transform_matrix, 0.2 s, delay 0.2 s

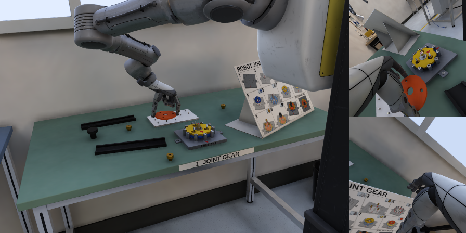R 559 -358 354, 0 0 -100, 100 0 0, 104, tips 9 -10 133, 25 112 135, 7 113 135, -11 113 131. L 605 215 85, 1 1 -100, 16 99 1, 60, tips 9 6 134, 17 -91 136, 7 -48 68, -11 -47 60. Base. Camera -458 552 514, 88 -30 -37, -35 -94 -5
right matrix: 0.000 1.000 -0.002 0.559 1.000 0.000 0.000 -0.358 0.000 -0.002 -1.000 0.354; gripper: 0.104; thumb: 0.009 -0.010 0.133; index: 0.025 0.112 0.135; middle: 0.007 0.113 0.135; ring: -0.011 0.113 0.131
left matrix: -0.988 0.156 0.009 0.605 0.156 0.988 0.009 0.215 -0.008 0.010 -1.000 0.085; gripper: 0.060; thumb: 0.009 0.006 0.134; index: 0.017 -0.091 0.136; middle: 0.007 -0.048 0.068; ring: -0.011 -0.047 0.060
base: 0.000 0.000 0.000

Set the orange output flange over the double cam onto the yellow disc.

right matrix: 0.000 1.000 -0.001 0.560 1.000 0.000 0.000 -0.359 0.000 -0.001 -1.000 0.353
left matrix: -0.881 0.473 0.000 0.518 0.473 0.881 0.004 0.140 0.002 0.003 -1.000 0.084; gripper: 0.045; thumb: 0.008 -0.028 0.136; index: 0.019 -0.059 0.130; ring: -0.011 -0.046 0.061
